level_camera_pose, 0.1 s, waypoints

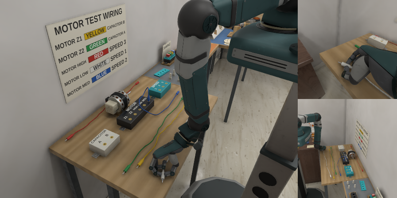R 50 652 466, -6 87 -50, -99 0 11, 0, tips 17 36 106, 18 57 108, 7 44 66. Camera 1492, 0 56 83, 100 0 0
R512663367494587450401500511000t500500500i500500500m500500500

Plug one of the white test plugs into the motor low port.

R512658368494587450401500511000t502508496i502491495m500500497
